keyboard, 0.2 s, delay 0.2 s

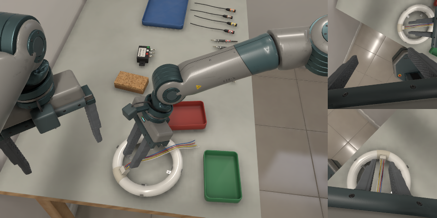R -80 723 400, -37 91 -20, -46 0 89, 33. L -188 504 294, 0 100 0, 87 0 50, 128. Camera 818, 1 79 62, 100 -1 0

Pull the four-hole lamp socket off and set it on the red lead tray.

R> a7 f15 s2
